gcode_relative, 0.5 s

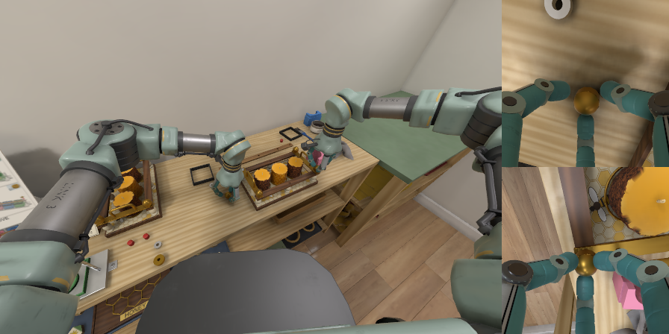R 543 -294 100, 0 0 -100, 96 -28 0, 17, tips 0 -16 146, 15 9 146, -14 7 146. L 494 58 19, -1 18 -98, 89 -44 -9, 34, tips 0 25 146, 22 -13 146, -21 -12 146. Base. Head -4 45. Camera 108 -7 553, 70 -5 -71, -6 -100 0

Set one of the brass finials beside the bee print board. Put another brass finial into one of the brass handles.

T1 G91 G1 X0.0 Y0.0 Z0.0 A0.0 B0.0 C0.0 S2.2
T2 G91 G1 X-1.4 Y1.3 Z4.2 A-9.0 B-0.6 C9.9 S34.3
